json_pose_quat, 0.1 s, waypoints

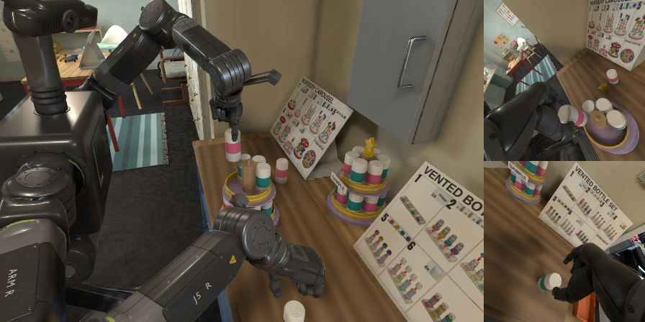R 457 -366 153, 0 1 -100, 100 2 0, 36, tips 15 12 124, 15 82 125, 6 44 74, -10 40 66, -21 39 59. L 427 23 306, 0 0 -100, -9 -100 0, 22, tips 15 -21 124, 15 -71 125, 6 -45 63, -10 -42 56, -22 -42 51. Base. Camera 277 -700 675, 20 82 -53, 97 -24 -2
{"right": {"position": [0.457, -0.366, 0.153], "rotation": [0.002, -0.700, -0.714, -0.002], "gripper": 0.036, "thumb": [0.015, 0.012, 0.124], "index": [0.015, 0.082, 0.125], "middle": [0.006, 0.044, 0.074], "ring": [-0.010, 0.040, 0.066], "little": [-0.021, 0.039, 0.059]}, "left": {"position": [0.427, 0.023, 0.306], "rotation": [0.000, -0.999, 0.043, 0.001], "gripper": 0.022, "thumb": [0.015, -0.021, 0.124], "index": [0.015, -0.071, 0.125], "middle": [0.006, -0.045, 0.063], "ring": [-0.010, -0.042, 0.056], "little": [-0.022, -0.042, 0.051]}, "base": [0.000, 0.000, 0.000]}

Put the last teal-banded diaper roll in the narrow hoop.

{"right": {"position": [0.456, -0.379, 0.147], "rotation": [0.000, -0.706, -0.708, -0.003], "middle": [0.006, 0.043, 0.073], "ring": [-0.010, 0.041, 0.066]}, "left": {"position": [0.427, 0.023, 0.305], "rotation": [0.000, -0.999, 0.046, 0.003], "gripper": 0.006, "thumb": [0.017, -0.034, 0.121], "index": [0.017, -0.057, 0.122], "ring": [-0.010, -0.041, 0.057], "little": [-0.021, -0.041, 0.051]}}
